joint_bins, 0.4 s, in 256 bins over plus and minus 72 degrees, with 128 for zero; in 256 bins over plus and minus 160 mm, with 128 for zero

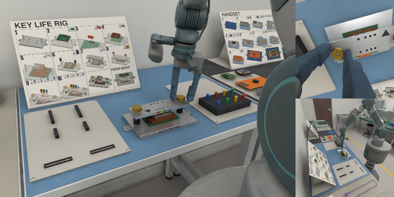R joints 0 35 110 9 33 3, 548 24 66, 2 8 -100, 18 98 9, 36. Torso joints 172. Base. Camera -105 198 396, 88 -11 -45, -12 -99 2

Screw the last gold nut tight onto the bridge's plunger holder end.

128 128 127 123 135 48 102 128 128 128 128
